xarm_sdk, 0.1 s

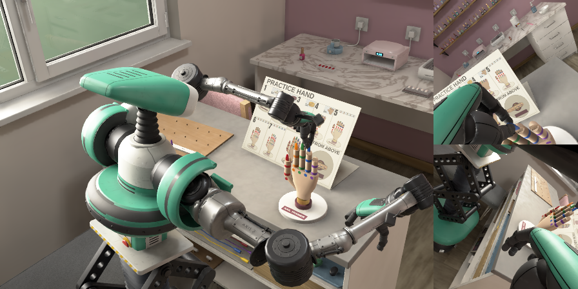R 330 -529 175, 1 0 -100, -6 100 0, 65, tips 15 7 124, 24 87 126, 7 87 125, -10 41 66, -21 39 60. L 472 -217 262, 15 1 -99, -97 -19 -15, 0, tips 15 -41 125, 17 -54 126, 7 -45 63, -10 -43 56, -22 -42 51. Base. Camera -523 -998 1037, 54 66 -52, 75 -65 -5
right.set_servo_cartesian([329.8, -529.0, 175.4, 179.8, 0.7, -176.3])
right.set_gripper_position(579)
right.move_thumb(14.6, 6.9, 124.0)
right.move_index(23.7, 87.3, 125.5)
right.move_middle(6.7, 87.4, 125.4)
right.move_ring(-9.6, 40.6, 66.2)
right.move_little(-21.4, 39.0, 59.7)
left.set_servo_cartesian([472.1, -217.0, 262.2, -171.5, -1.2, -79.1])
left.set_gripper_position(0)
left.move_thumb(15.4, -41.1, 124.7)
left.move_index(16.6, -53.5, 125.8)
left.move_middle(6.6, -45.0, 63.1)
left.move_ring(-10.1, -42.9, 55.7)
left.move_little(-21.8, -41.5, 50.8)
base.move(0.0, 0.0, 0.0)

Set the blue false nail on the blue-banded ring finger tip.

right.set_servo_cartesian([329.6, -528.5, 175.4, 179.9, 0.7, -176.3])
right.set_gripper_position(582)
right.move_thumb(14.7, 6.7, 124.0)
right.move_index(23.7, 87.5, 125.5)
right.move_middle(6.7, 87.5, 125.4)
right.move_little(-21.2, 39.5, 59.2)
left.set_servo_cartesian([473.6, -216.3, 255.9, -171.5, -1.1, -79.1])
left.set_gripper_position(2)
left.move_thumb(17.2, -50.2, 121.6)
left.move_index(18.1, -43.9, 122.5)
left.move_ring(-10.2, -43.2, 55.4)
left.move_little(-21.4, -41.5, 50.8)
base.move(0.1, -0.1, 0.0)
